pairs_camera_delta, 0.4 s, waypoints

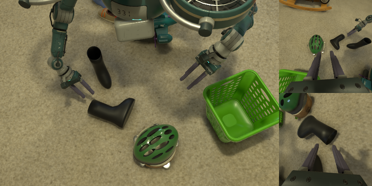R -258 4 1373, 51 61 61, -86 34 39, 46. L 176 -40 1033, -53 57 63, -60 -78 19, 30. Camera 1344, -5 -40 -92

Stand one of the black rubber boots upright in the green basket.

R: position x=-1 y=+5 z=+12 rotation rx=+1.2 ry=+1.7 rz=+2.1 | L: position x=+0 y=+0 z=+0
